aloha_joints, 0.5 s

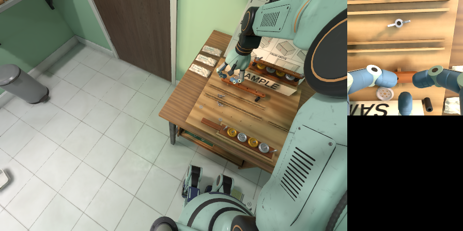R joints -12 28 85 -3 57 -33, 521 111 91, -2 0 -100, 69 72 -1, 22, tips 0 -20 133, 16 9 132, -16 9 132. Torso joints 169. Base. Camera 37 228 615, 39 12 -91, 29 -96 0
[-0.206, 0.490, 1.479, -0.047, 1.000, -0.577, 0.15, 0.000, -0.020, 0.133, 0.016, 0.009, 0.132, -0.016, 0.009, 0.132, 0.169, 0.000, 0.000, 0.000]

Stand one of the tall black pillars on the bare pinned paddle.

[-0.211, 0.787, 0.962, -0.041, 1.211, -0.570, 0.16, 0.000, -0.020, 0.133, 0.017, 0.010, 0.133, -0.017, 0.010, 0.133, 0.169, 0.000, 0.000, 0.001]
